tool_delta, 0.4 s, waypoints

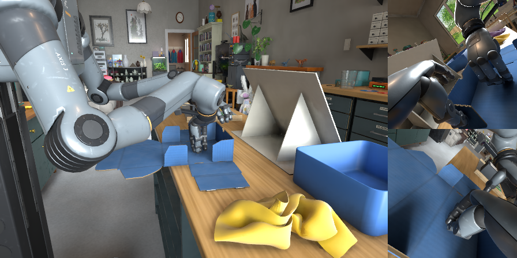R 7 278 744, 1 100 0, -19 0 98, 0, tips 15 42 122, 24 49 123, 6 47 122, -13 52 121. L 72 222 848, 35 86 -38, -59 52 62, 83, tips 18 3 123, 28 -97 125, 6 -96 125, -17 -97 121. Base. Camera 1096, 0 27 96, 100 1 0

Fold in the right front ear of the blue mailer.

R500502513499501500500t508538477i499482490m500493496r499501500 L497492509498491483499t501498501i500500500m500500500r500500500 B500500500
